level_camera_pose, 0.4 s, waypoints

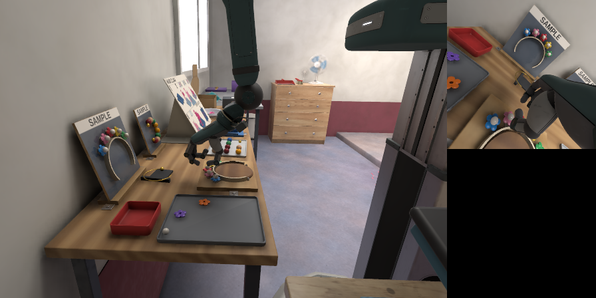R -55 284 639, -3 100 -1, -99 -3 13, 8, tips 18 30 106, 18 64 108, 6 43 74. Base. Camera 327, 0 34 94, 100 -1 0
R486571410497600499401497513008t500500500i500500500m500500500 B500500500

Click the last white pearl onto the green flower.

R476571370492600498403492478008i499500499
